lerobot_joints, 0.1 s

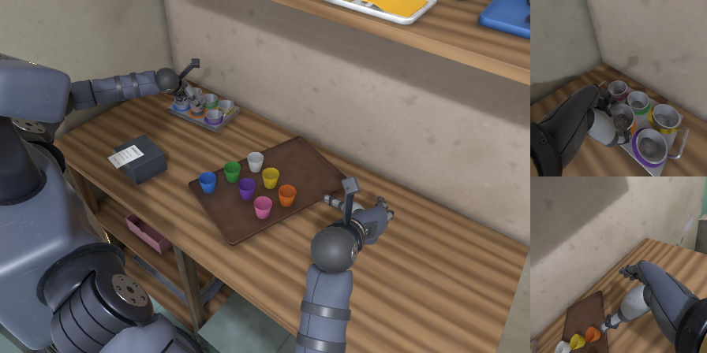R joints 33 60 -16 121 -126 61 -78, 575 -254 267, 45 76 -47, 81 -57 -14, 96, tips 15 -12 123, 21 106 124, 4 106 125, -13 107 122, -28 104 102. L joints 47 63 -49 88 31 -71 112, 628 507 74, 47 -14 -87, -22 -97 3, 35, tips 15 -12 124, 15 -80 125, 6 -44 72, -9 -40 64, -21 -39 58. Torso joints 683. Base. Camera 92 -531 863, 45 53 -71, 78 -62 3
{"right_j1.pos": 32.7, "right_j2.pos": 60.1, "right_j3.pos": -15.8, "right_j4.pos": 121.3, "right_j5.pos": -126.4, "right_j6.pos": 60.9, "right_j7.pos": -77.9, "right_grip.pos": 100, "right_thumb_x.pos": 14.9, "right_thumb_y.pos": -12.0, "right_thumb_z.pos": 123.1, "right_index_x.pos": 21.1, "right_index_y.pos": 105.6, "right_index_z.pos": 124.2, "right_middle_x.pos": 3.9, "right_middle_y.pos": 106.3, "right_middle_z.pos": 125.3, "right_ring_x.pos": -12.6, "right_ring_y.pos": 106.7, "right_ring_z.pos": 121.6, "right_little_x.pos": -28.2, "right_little_y.pos": 104.4, "right_little_z.pos": 102.2, "left_j1.pos": 47.1, "left_j2.pos": 62.9, "left_j3.pos": -48.7, "left_j4.pos": 87.9, "left_j5.pos": 31.5, "left_j6.pos": -71.0, "left_j7.pos": 112.4, "left_grip.pos": 36, "left_thumb_x.pos": 15.0, "left_thumb_y.pos": -11.8, "left_thumb_z.pos": 124.4, "left_index_x.pos": 14.6, "left_index_y.pos": -79.7, "left_index_z.pos": 125.3, "left_middle_x.pos": 6.3, "left_middle_y.pos": -43.6, "left_middle_z.pos": 71.6, "left_ring_x.pos": -9.5, "left_ring_y.pos": -40.0, "left_ring_z.pos": 63.6, "left_little_x.pos": -21.3, "left_little_y.pos": -39.0, "left_little_z.pos": 57.6, "t1.pos": 682.6, "forward.pos": 0.0, "left.pos": 0.0, "turn_left.pos": 0.0}

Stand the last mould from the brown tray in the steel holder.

{"right_j1.pos": 32.6, "right_j2.pos": 60.2, "right_j3.pos": -15.7, "right_j4.pos": 121.3, "right_j5.pos": -126.4, "right_j6.pos": 60.9, "right_j7.pos": -77.9, "right_grip.pos": 100, "right_thumb_x.pos": 14.9, "right_thumb_y.pos": -12.0, "right_thumb_z.pos": 123.1, "right_index_x.pos": 21.1, "right_index_y.pos": 105.6, "right_index_z.pos": 124.3, "right_middle_x.pos": 3.9, "right_middle_y.pos": 106.3, "right_middle_z.pos": 125.3, "right_ring_x.pos": -12.6, "right_ring_y.pos": 106.7, "right_ring_z.pos": 121.6, "right_little_x.pos": -28.2, "right_little_y.pos": 104.3, "right_little_z.pos": 102.2, "left_j1.pos": 45.0, "left_j2.pos": 62.0, "left_j3.pos": -48.9, "left_j4.pos": 86.5, "left_j5.pos": 30.0, "left_j6.pos": -68.5, "left_j7.pos": 113.9, "left_grip.pos": 33, "left_thumb_x.pos": 15.1, "left_thumb_y.pos": -13.7, "left_thumb_z.pos": 124.3, "left_index_x.pos": 14.7, "left_index_y.pos": -77.6, "left_index_z.pos": 125.3, "left_middle_x.pos": 6.2, "left_middle_y.pos": -43.6, "left_middle_z.pos": 71.5, "left_ring_x.pos": -9.5, "left_ring_y.pos": -40.1, "left_ring_z.pos": 63.4, "left_little_x.pos": -20.7, "left_little_y.pos": -39.0, "left_little_z.pos": 58.2, "t1.pos": 682.7, "forward.pos": 0.0, "left.pos": 0.0, "turn_left.pos": 0.0}
